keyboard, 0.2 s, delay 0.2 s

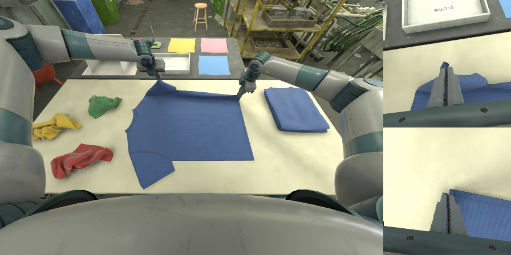R 302 580 601, 1 97 23, -1 23 -97, 4. L -199 497 672, 1 84 54, 100 0 -1, 4. Base. Head 0 58. Camera 1458, 0 85 53, 100 0 0

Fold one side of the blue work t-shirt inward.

R> s10 i4 x2 L> a1 f4 s28 i2 x1
